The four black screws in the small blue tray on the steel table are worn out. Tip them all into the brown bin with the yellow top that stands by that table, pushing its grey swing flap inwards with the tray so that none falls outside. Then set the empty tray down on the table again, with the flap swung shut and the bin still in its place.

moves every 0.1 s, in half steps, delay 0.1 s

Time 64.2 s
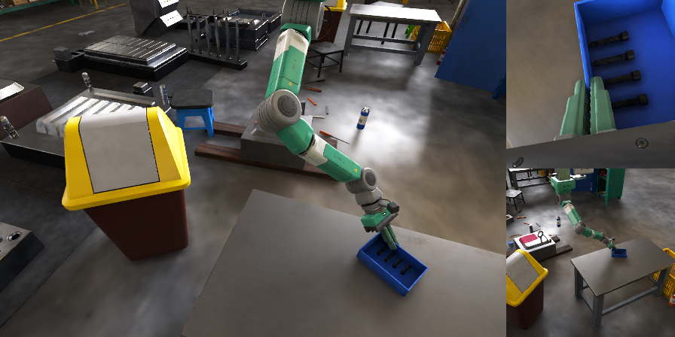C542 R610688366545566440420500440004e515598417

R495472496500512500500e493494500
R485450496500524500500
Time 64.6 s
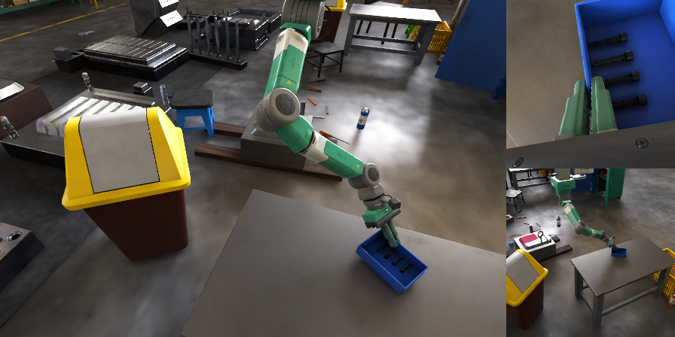C542 R608683365540566437415500447008e514596416

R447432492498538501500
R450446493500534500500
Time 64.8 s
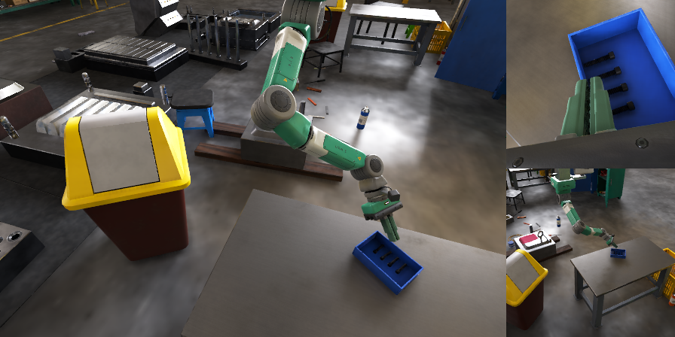C542 R604675365532566431409501459000e511594417

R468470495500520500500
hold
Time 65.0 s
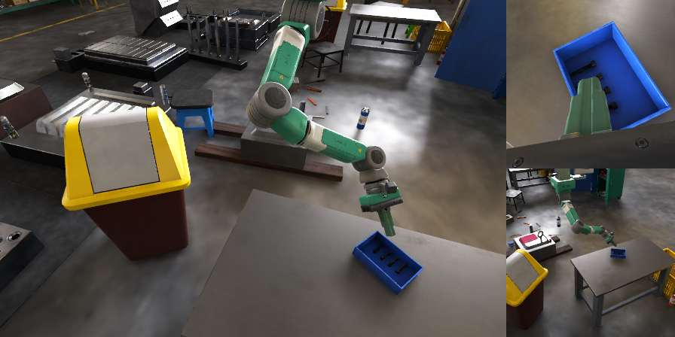C542 R598669364523566428404501470000e508593417

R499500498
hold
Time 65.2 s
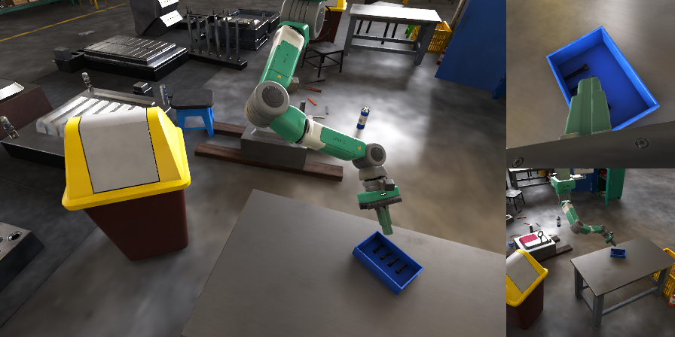C542 R597668364521566427404501473000e507592417

R500500500500500500540
R499500503500500500540
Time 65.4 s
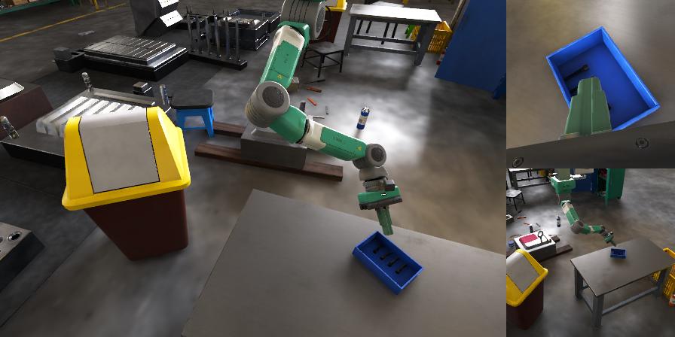C542 R597668364521566427404501473000e507592417

R500500500500500500529
R500500500
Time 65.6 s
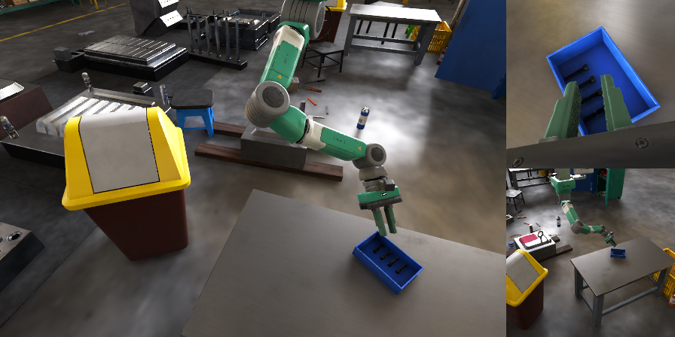C542 R597668364521566427404501473034e507592417

hold
hold
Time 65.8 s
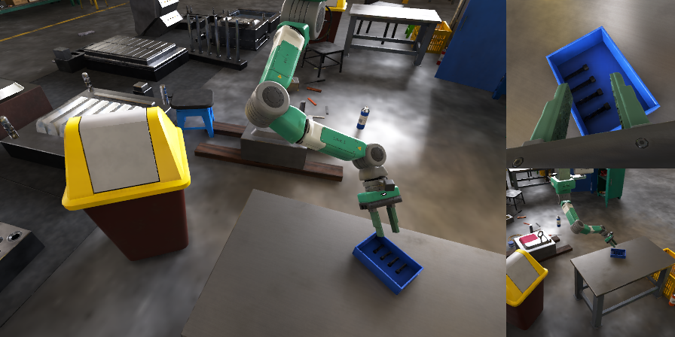C542 R597668364521566427404501473041e507592417

R504502502500496500500
R511504502500490500500
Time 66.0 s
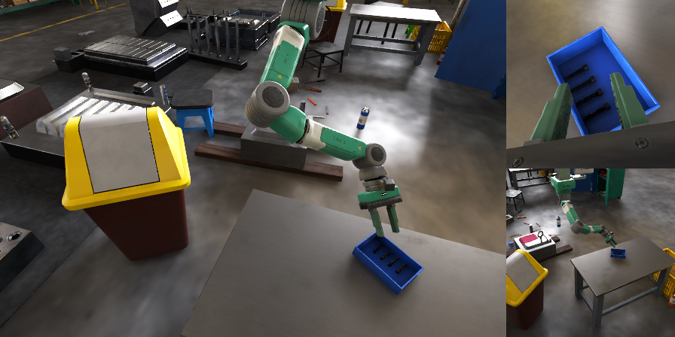C542 R597668364521566427404501473041e507592417

R522508504500480500500
R533514507501470502500
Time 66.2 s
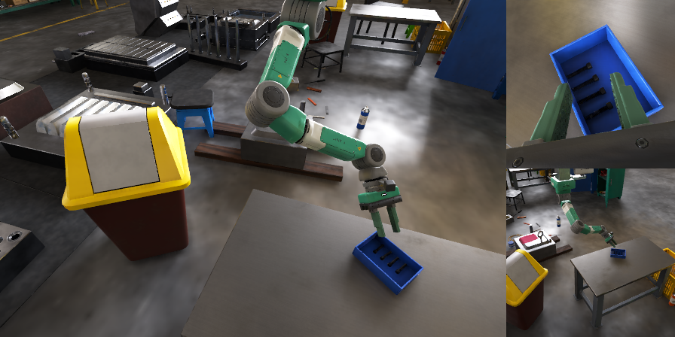C542 R598669364524566428405501469041e507592417

R537528509501466502500
R537546509501466502500
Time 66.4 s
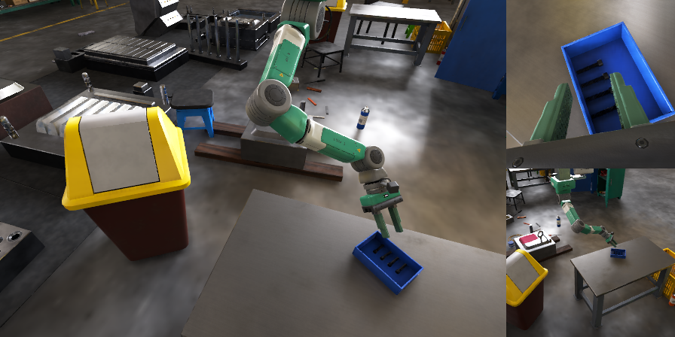C542 R602670365532566432409500458041e508591416

R528562510500474500500
R514570507502486499500
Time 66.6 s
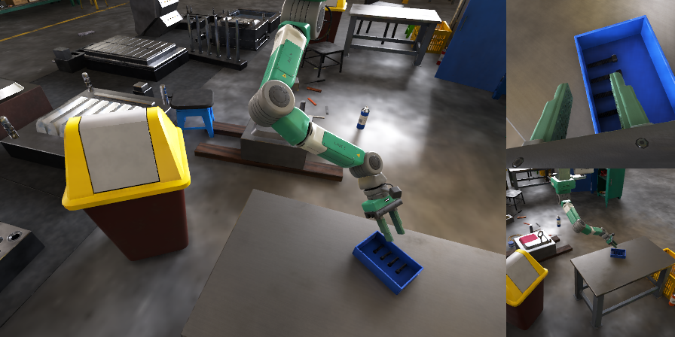C542 R606676366539566436415499447041e510591415

R505562504
R501546502
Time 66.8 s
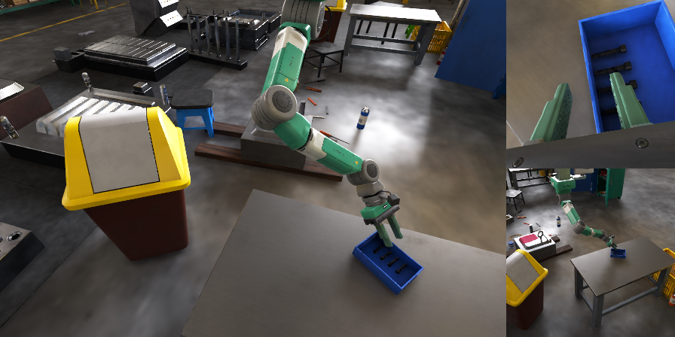C542 R607683366541567438417500444041e512594416

R500524500
R498510501
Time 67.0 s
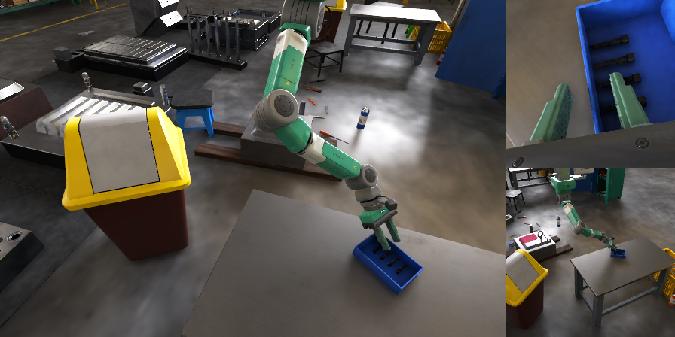C542 R607687367542567438417500444041e514598418

hold
R500500500
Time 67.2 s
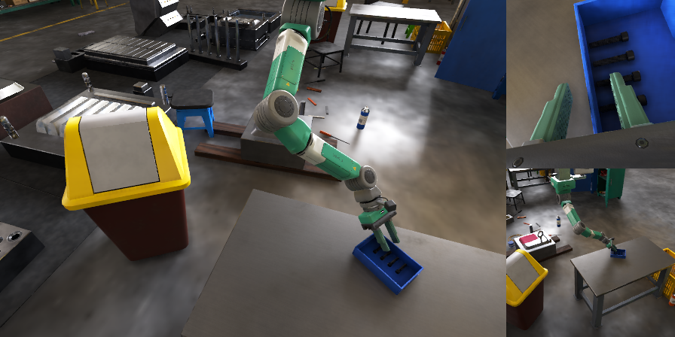C542 R607688367542567438417500444041e514599418

R500498500500498500460
hold
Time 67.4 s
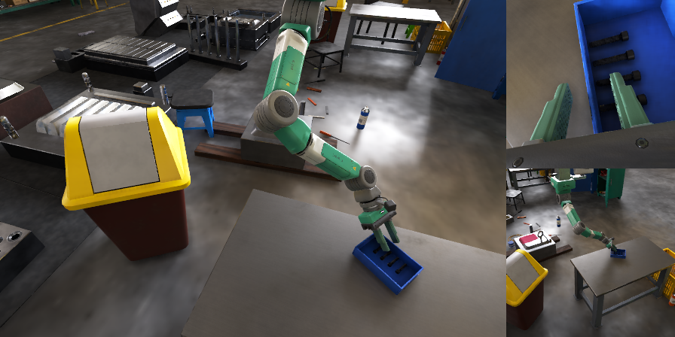C542 R607688367542567438417500444040e514599418

hold
hold
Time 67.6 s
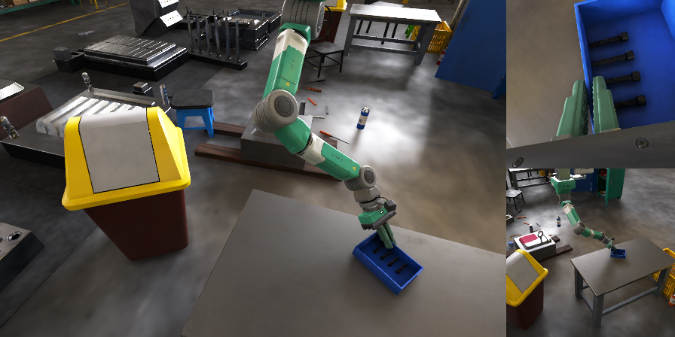C542 R607688367542567438417500444004e514598418

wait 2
R500496500500502500500
R499490498500506500500
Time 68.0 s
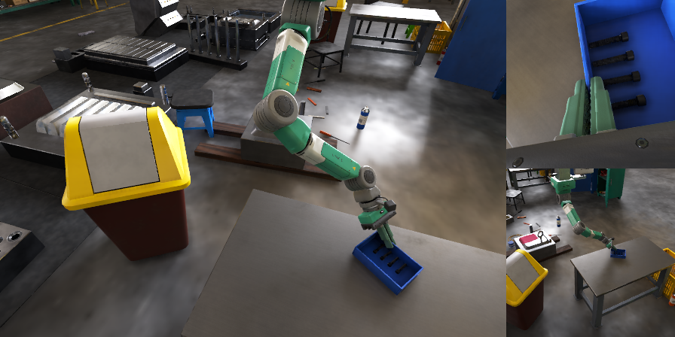C542 R607688367542567438417500444004e514598418

R495476496498514501500
R488460496497520499500
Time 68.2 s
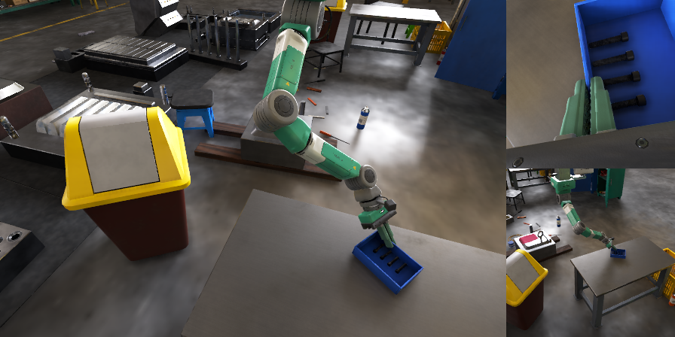C542 R607687367541567438416500445004e514598418

R481448496497526499500e482496505
R470440494499530498500
